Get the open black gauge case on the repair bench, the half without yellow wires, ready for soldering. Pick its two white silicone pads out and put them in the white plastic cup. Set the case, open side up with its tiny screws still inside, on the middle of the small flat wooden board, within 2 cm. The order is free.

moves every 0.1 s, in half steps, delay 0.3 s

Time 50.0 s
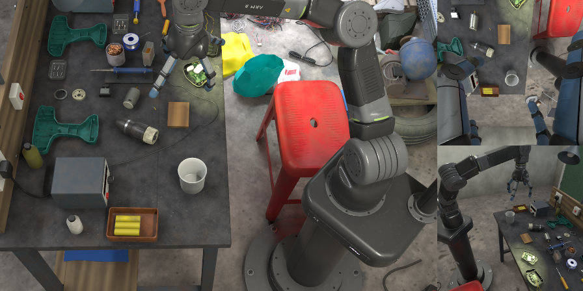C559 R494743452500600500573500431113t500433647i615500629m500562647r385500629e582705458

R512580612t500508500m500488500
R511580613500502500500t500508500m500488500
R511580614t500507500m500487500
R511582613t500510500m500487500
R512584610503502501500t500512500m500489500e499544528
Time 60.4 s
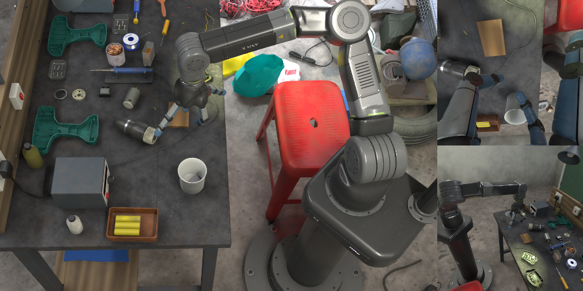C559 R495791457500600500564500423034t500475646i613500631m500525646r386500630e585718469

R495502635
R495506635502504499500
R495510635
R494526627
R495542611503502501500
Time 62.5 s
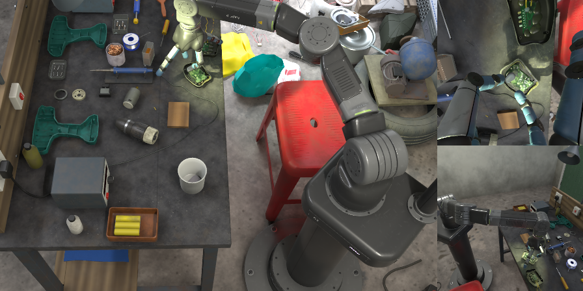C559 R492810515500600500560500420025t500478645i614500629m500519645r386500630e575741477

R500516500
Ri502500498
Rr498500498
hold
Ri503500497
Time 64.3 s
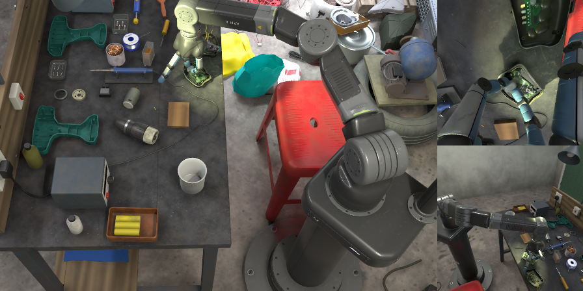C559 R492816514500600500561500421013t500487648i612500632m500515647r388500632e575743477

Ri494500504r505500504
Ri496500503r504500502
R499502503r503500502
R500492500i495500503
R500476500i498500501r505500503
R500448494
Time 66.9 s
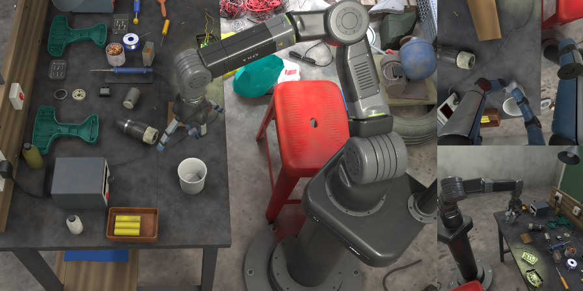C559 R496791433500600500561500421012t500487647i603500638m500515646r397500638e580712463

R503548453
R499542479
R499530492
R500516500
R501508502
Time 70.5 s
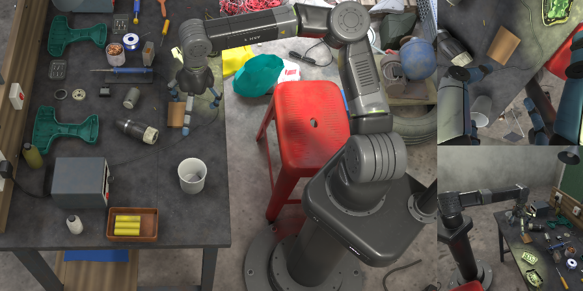C559 R497791469500600499599500488085t500450647i615500629m500550646r385500629e588726475

R501512633502454499500
R503526628500454500500
R502548611500452500500e477540508
R501564590500454500500e478530503
R498572558503454501500e484524503
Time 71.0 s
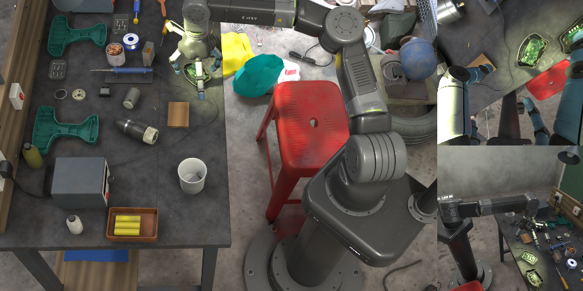C559 R497793498500600500597500523085t500450647i615500629m500550646r385500629e586734479

R501562534503456501500e492512501
R500546513503462501500e498504501
R499528504502472499500e497498499
R500514500
R500508500500494500500
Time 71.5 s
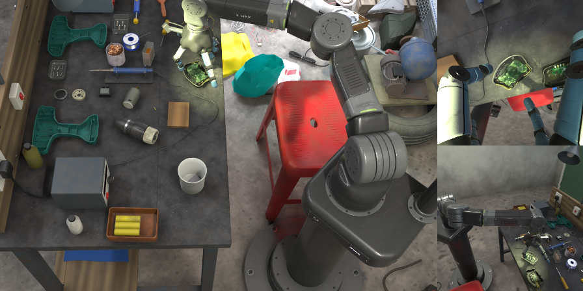C559 R497807511500600500584500554085t500450647i615500629m500550646r385500629e583740479

hold
hold
hold
R500512500
R500524500
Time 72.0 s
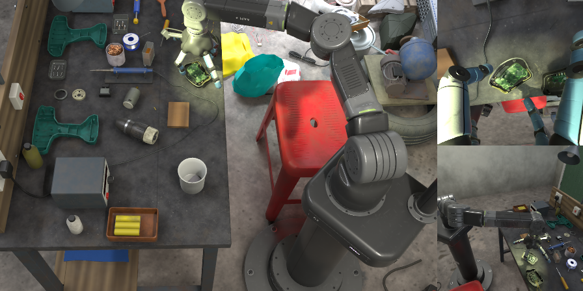C559 R497809511500600500580500560085t500450647i615500629m500550646r385500629e583740479

R500542500e496506501
R499548498e493502498
R499542498e493500498
R500528500e497504499
R501514502
R500508500
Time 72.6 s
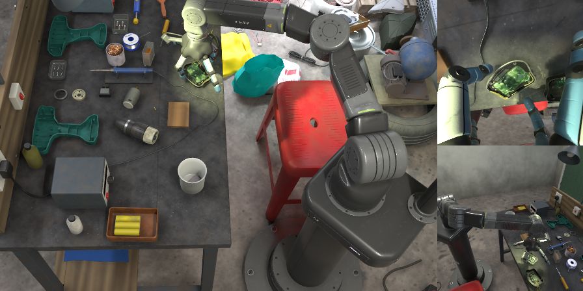C559 R497816511500600500580500560085t500450647i615500629m500550646r385500629e582741479

R500504500
hold
hold
hold
Rt500505500m500495500
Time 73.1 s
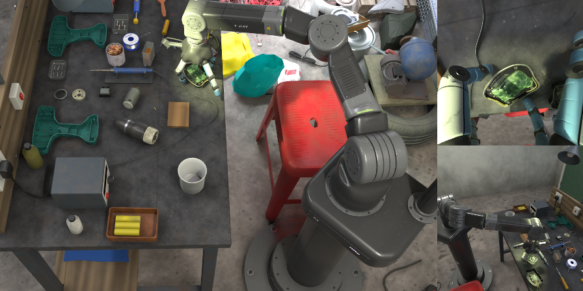C559 R497819511500600500580500559085t500450647i615500629m500550646r385500629e582742479

R500502500
Rt500505500m500495500
Rt500505500m500495500
Rt500505500m500495500
Rt500505500m500495500
Rt500505500m500495500
Rt500503499m500497499
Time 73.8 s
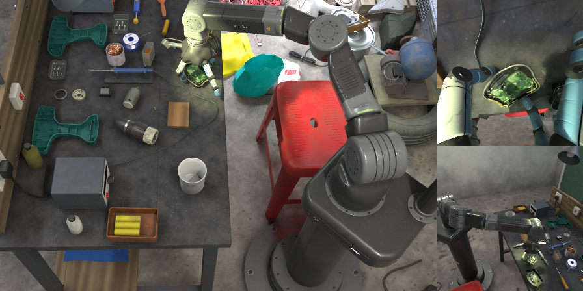C559 R497819511500600500580500559072t500456647i615500629m500544647r385500629e582742480

Rt500507498i496500503m500490498r504500503
Rt500511497i494500505m500484496r506500505
Rt500511497i494500505m500483496r506500505
R500498500t500512497i494500505m500482495r506500505
R500490500i494500505r506500505
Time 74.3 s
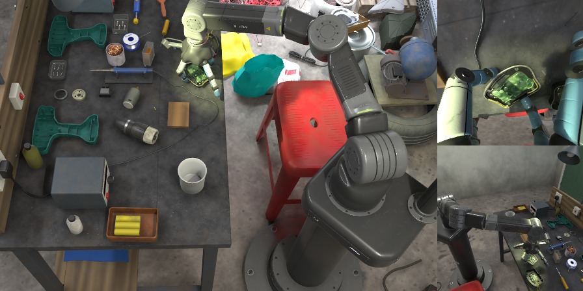C559 R497819511500600500580500559066t500459646i612500631m500542647r388500632e582742480

R499480498i493500505r507500505
R496466489i493500504r507500504
R492456475i493500504r507500504
R483458449i493500504r507500504
R475468426i493500504r507500504
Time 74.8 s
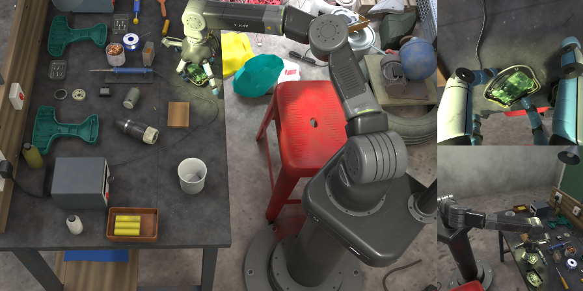C559 R497816511500600500580500559066t500460646i602500639m500541646r398500639e582740479

R469482409i493500504r507500504e489472487
R465492402i494500503e482476485
R464498400e478478484
R464502400
R468504405
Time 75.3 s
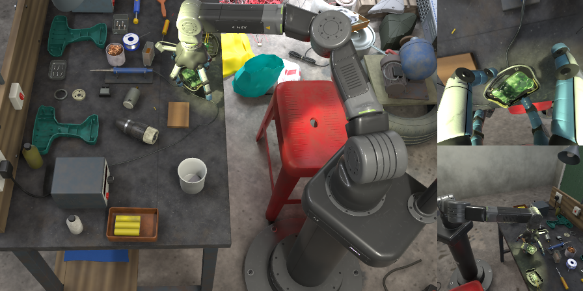C559 R492810495500600500580500559066t500460646i592500644m500541646r408500644e581734477

R470508411
R477520432
R483528451
R492530475
R496522487
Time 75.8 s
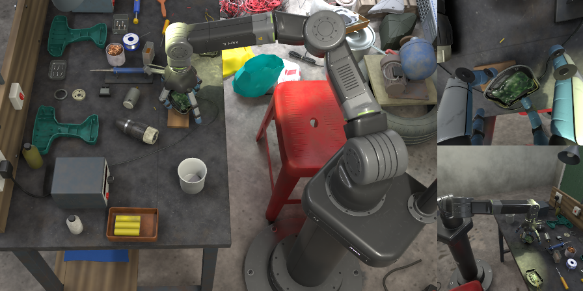C559 R485811475500600500580500559066t500460646i591500645m500541646r409500645e575732474

R499512498
R500506500
hold
hold
hold
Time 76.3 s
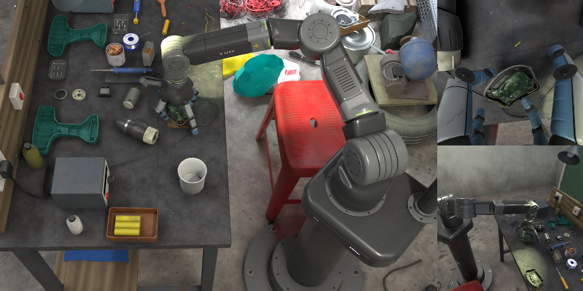C559 R484816472500600500580500559066t500460646i591500645m500541646r409500645e574734474

R500502500t500509498m500487497r501500500
Rt500503499m500496499r501500500
Rt500499500m500501500r499500500
Rt500499500m500501500r499500500
Rt500498500m500502500
Rt500498500m500502500
Rt500494500i504500498m500506500r496500498
Rt500491500i513500493m500508500r488500493
Ri514500492r483500489
Ri513500492r485500489
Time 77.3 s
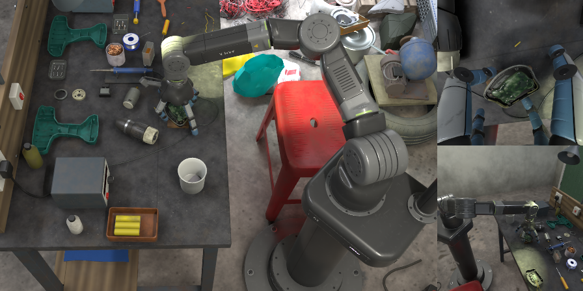C559 R484816472500600500580500559072t500457647i591500645m500544646r408500645e574734474

R500498500i513500491m500502500r489500492
R500490500t500494500i510500492m500507500r492500494
R500478500t500488500i507500494m500512500
R500458500t500485500m500516500r498500498
R500436500
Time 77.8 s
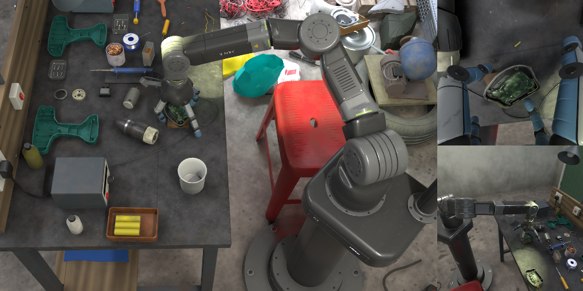C559 R484816472500600500580500559088t500448647i609500634m500551646r389500632e574734474

R500414500r499500499e508460485
R500402500m500502500r497500497
R500404500
R500418500r497500497
R500444500
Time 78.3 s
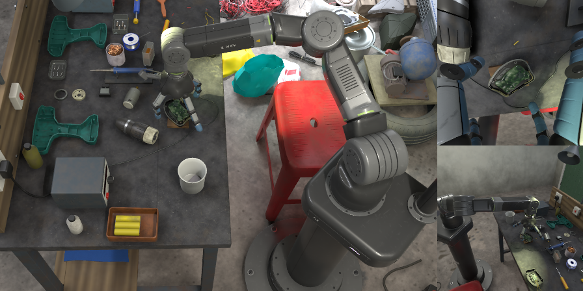C559 R484804472500600500580500559119t500432647i614500629m500568647r388500631e575728472

R500464500r497500497
R500484500
R500492500
R500498500
hold
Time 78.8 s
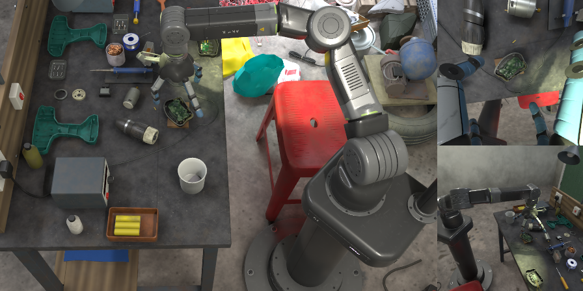C559 R484789472500600500580500559120t500432647i614500629m500568647r388500631e576724470

hold
hold
R500500500
hold
hold
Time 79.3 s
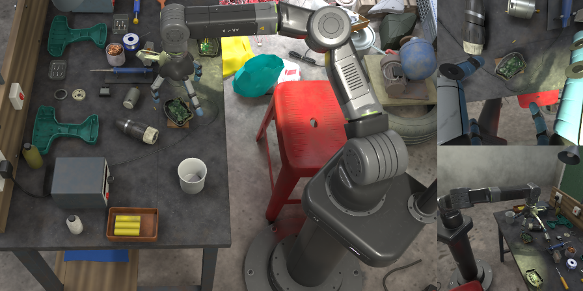C559 R484789472500600500580500559120t500432647i614500629m500568647r387500631e576724469

hold
hold
hold
hold
hold
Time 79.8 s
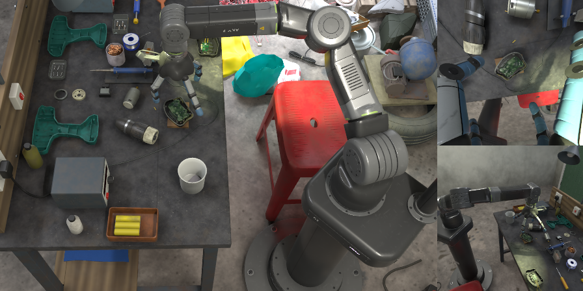C559 R484789472500600500580500559120t500432647i614500629m500568647r387500631e576724469

done
